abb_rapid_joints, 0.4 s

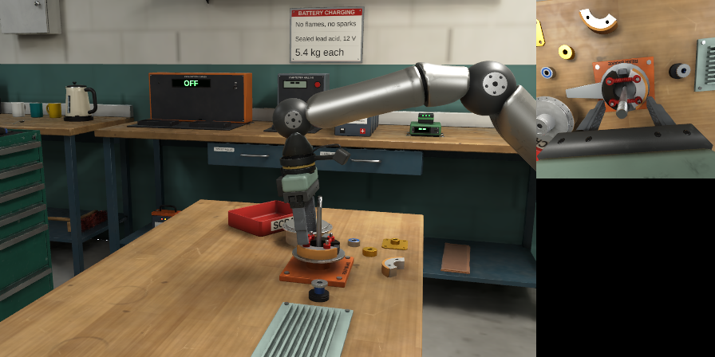R joints 5 39 20 68 -11 83 14, 623 72 80, -14 0 -99, 0 100 0, 74. Torso joints 395. Camera 418 1104 406, 26 -94 -21, -96 -27 0
MoveAbsJ [4.8,38.9,20.2,68.2,-11.1,82.8,14.5], vmax, fine, tool0;
g_MoveTo 73.9;
Set_torso [394.5];

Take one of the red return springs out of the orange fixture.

MoveAbsJ [4.8,39.1,20.1,68.9,-11.1,81.8,14.5], vmax, fine, tool0;
